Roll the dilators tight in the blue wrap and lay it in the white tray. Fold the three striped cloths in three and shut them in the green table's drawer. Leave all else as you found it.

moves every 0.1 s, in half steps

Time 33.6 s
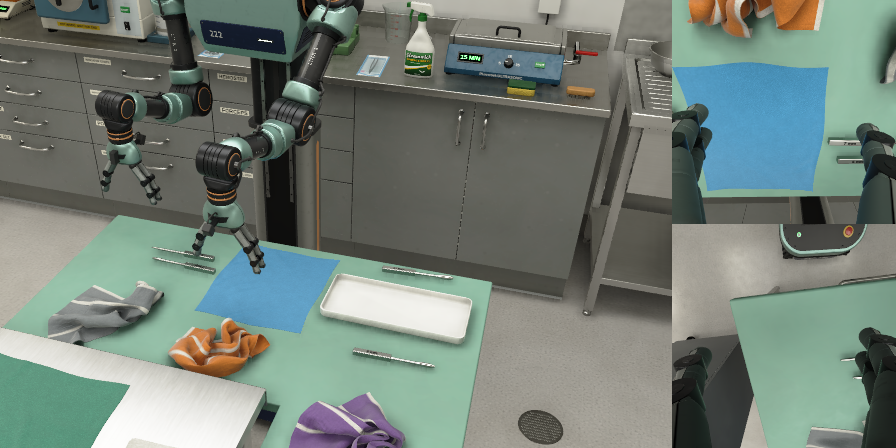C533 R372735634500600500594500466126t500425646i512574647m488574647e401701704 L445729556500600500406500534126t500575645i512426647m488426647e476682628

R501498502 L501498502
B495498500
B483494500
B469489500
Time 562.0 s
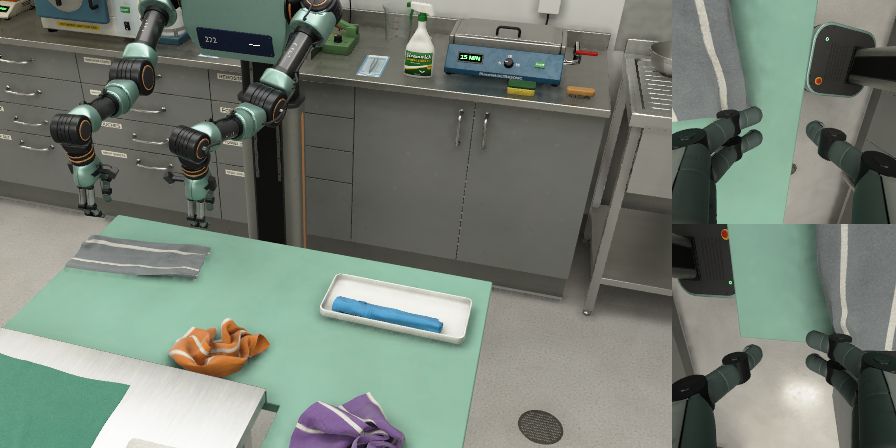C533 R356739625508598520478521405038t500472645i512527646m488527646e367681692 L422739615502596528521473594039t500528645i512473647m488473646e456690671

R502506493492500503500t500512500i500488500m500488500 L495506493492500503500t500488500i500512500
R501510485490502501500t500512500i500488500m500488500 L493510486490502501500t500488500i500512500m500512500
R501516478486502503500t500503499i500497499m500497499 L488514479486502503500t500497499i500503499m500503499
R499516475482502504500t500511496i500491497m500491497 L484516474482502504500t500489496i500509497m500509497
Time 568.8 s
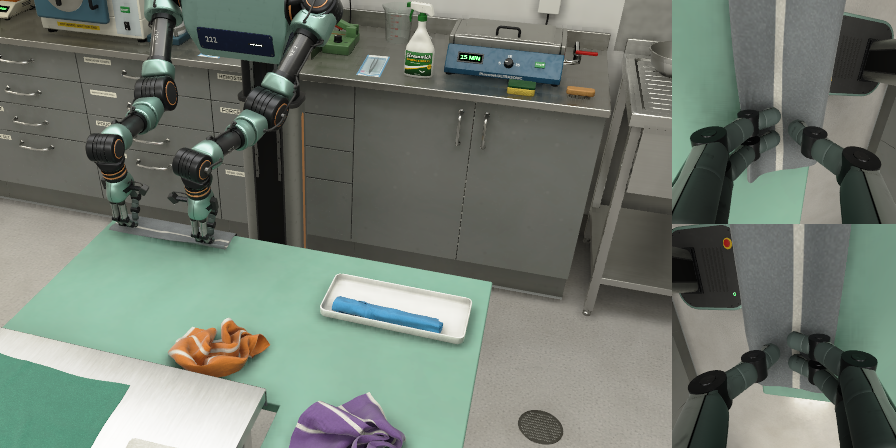C533 R369757636508598520473521406006t500488646i512511646m488511647e378698704 L422757620504597523526476594006t500512645i512489647m488489647e456696677

R500498500
R499500498497498499500 L500500500
R498502494496498499500 L499500496498500501500
R497502491494500502500m500501500 L499502490496500501500
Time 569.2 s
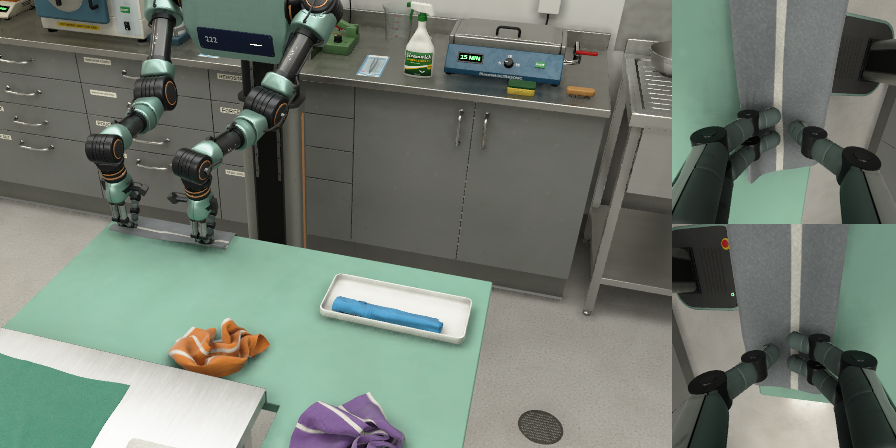C533 R369757635509598518474520405005t500488646i512511646m488509646e378698704 L422757619503597523526477594006t500512645i512489646m488490646e456695676

R495502485492500503500 L496502484492500503500
R494502479491500503500 L494502479491500503500m500497501
R493504475490500501500m500503501 L494504477491500503500
R491504469488500502500 L492504473489500504500
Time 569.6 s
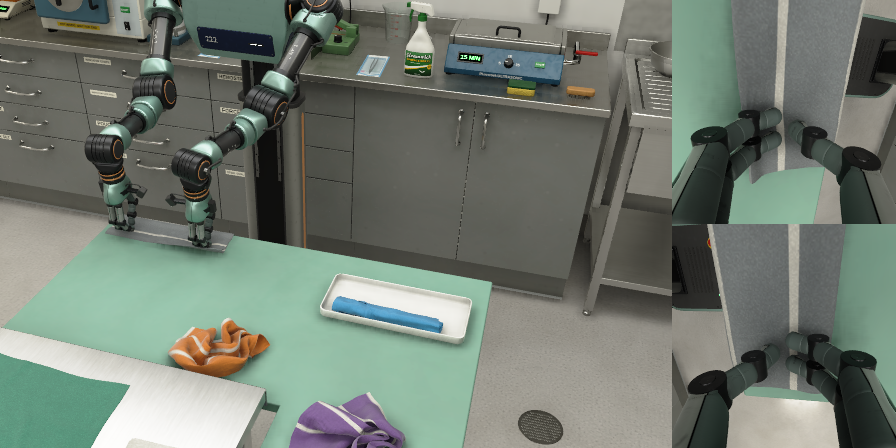C533 R368758631507599512474513404004t500488646i512509646m488508645e377696702 L420758615502598518526483595005t500512645i512490646m488491646e456694675

R490504467486500503500i500502501m500505502 L491504469487500505500i500498501m500495502
R490504467487500505500i500503501 L491504469487500505500
R491502469489500504500m500506503 L494504470489500504500m500494502
R491502469488500502500i500503502 L494504470487500505500i500497502m500494503
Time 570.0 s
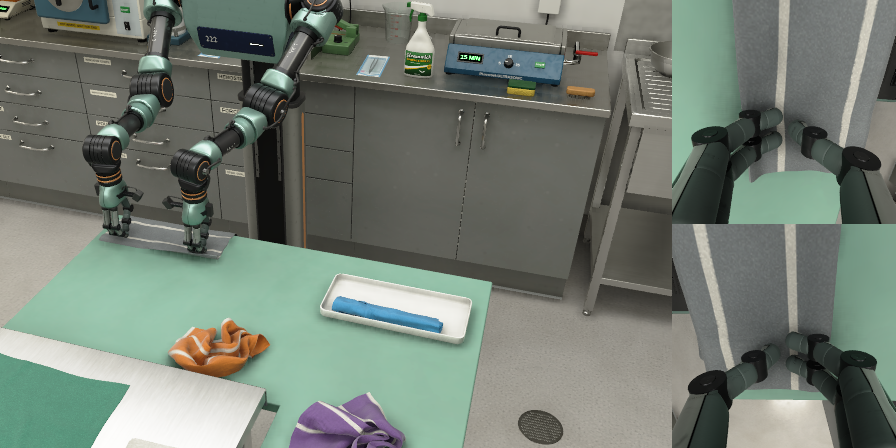C533 R366758624504600503474504404004t500488645i512510646m488509646e376694700 L418758608498600509526492596005t500512645i512491646m488491645e456692673

R491502469486500503500m500506502 L491504469486500503500m500493503
R492502471486500503500i500502501m500506502 L492502471486500503500i500497502m500493503
R492502471488500502500m500506502 L492502471487500505500m500493503
R490500472489500504500 L492502471487500505500t500500501i500497501
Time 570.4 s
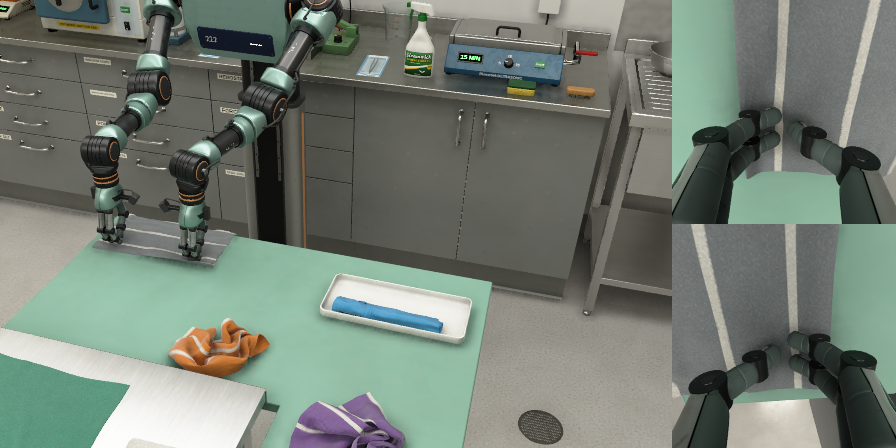C533 R364757617503600494474495404006t500489645i512512647m488512647e375692699 L417758601496600499526502596005t500511645i512489647m488489646e456690672

R491500474489500504500t500498501i500500499 L492500473486500503500t500501501i500497501
R493498475491500503500m500502501 L494498477486500503500
R494498479490500501500i500499500m500499500 L493500481489500504500t500502501i500500499
R496498484492500501500i500499500m500497499 L495500485491502503500i500502499
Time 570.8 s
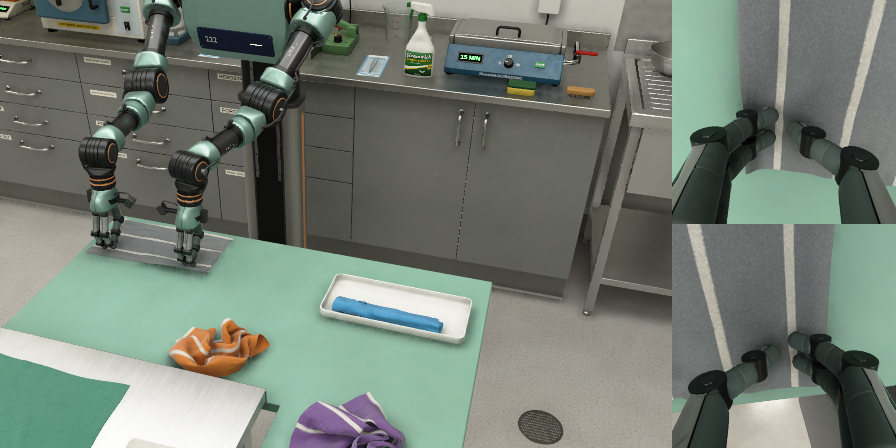C533 R362757611500599487474487404008t500488646i512512646m488515648e374689697 L415757595493599490526511596008t500511645i512487648m488485648e456689671

R497498491494500502500m500496498 L499500490492500503500t500502501m500503499
R498498494m500497499 L500500494m500504498
R499498496496500501500 L499500498498500501500m500504498
Rt500499500 Lm500503499
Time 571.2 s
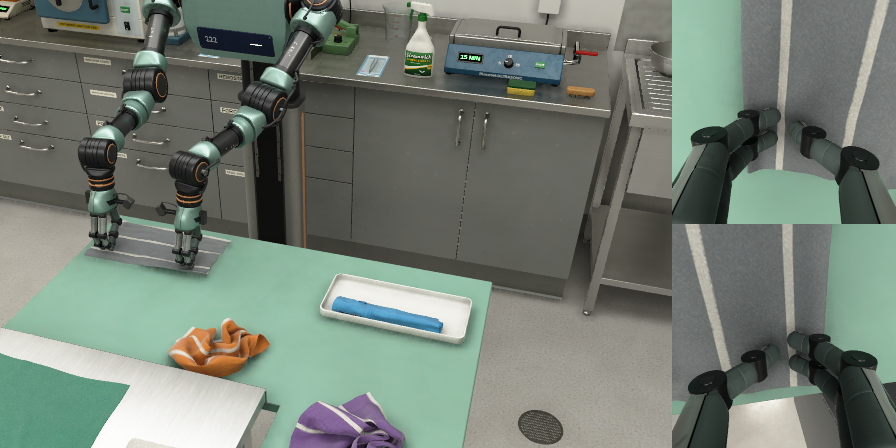C533 R362757608499599484474484405006t500488646i512511647m488511647e374689696 L414757593492599487526515595007t500512646i512489647m488488647e456689671

hold
hold
R501492504 L501494502t500502501
R501482504 L501486504
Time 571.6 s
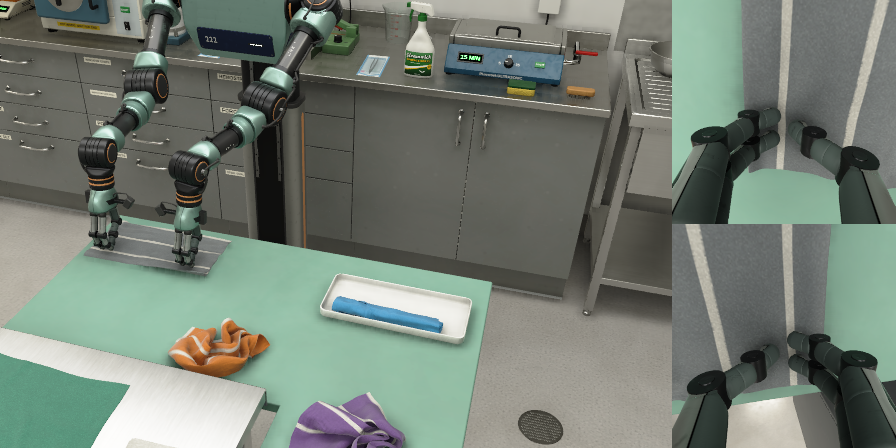C533 R362756609499599483474484405006t500487646i512511647m488511647e374689697 L414757593492599487526515595007t500513646i512489647m488489647e456689671

R501470502 L501470504t500501500
R503460503502500499500t500501500 L502458506t500499499
R509462507506502498500 L508456504501504504500
R517466511509504497500 L516460503503506509500
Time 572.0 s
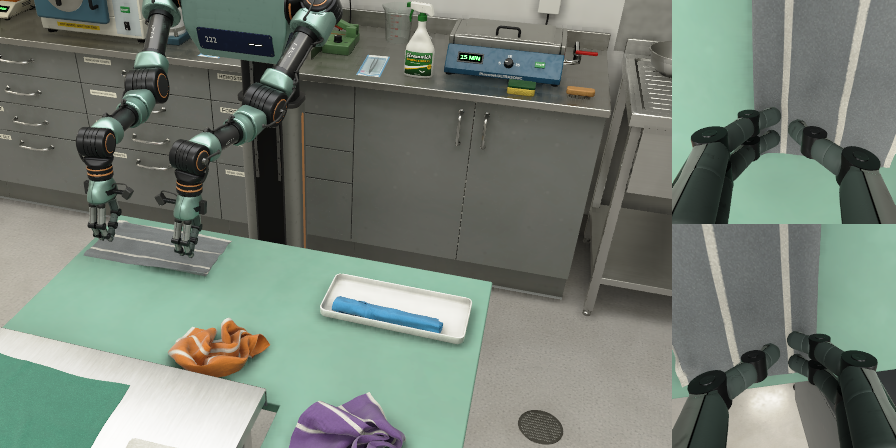C533 R363749609500599486473487405006t500488646i512511647m488511647e375689697 L415749593490599487527515595006t500512645i512489647m488489647e456691672

R529472517512504498500 L530464500504506511500
R541476519512504498500 L538468499504506511500
R536486519508504497500 L532478501503506508500
R524492515506502498500 L523484500501504504500
